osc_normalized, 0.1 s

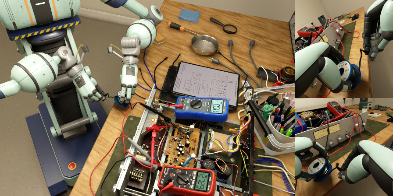R 394 107 84, 12 56 -82, 98 -21 0, 0, tips 16 38 124, 16 54 125, 7 45 63, -10 43 56. L 417 184 63, 12 -23 -97, -92 33 -20, 37, tips 15 -20 123, 24 -73 125, 5 -71 125, -10 -43 56. Camera 1066 -112 879, -55 35 -75, 49 87 5

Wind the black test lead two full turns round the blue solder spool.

[0.030, 0.014, -0.053, -0.001, 0.004, -0.009, 1.00, 0.000, 0.000, 0.000, 0.000, 0.000, 0.000, 0.000, 0.000, 0.000, 0.000, 0.000, 0.000, 0.024, 0.010, -0.028, 0.091, -0.005, 0.000, 0.55, 0.000, 0.000, 0.000, 0.000, 0.000, 0.000, 0.000, 0.000, 0.000, 0.000, 0.000, 0.000]
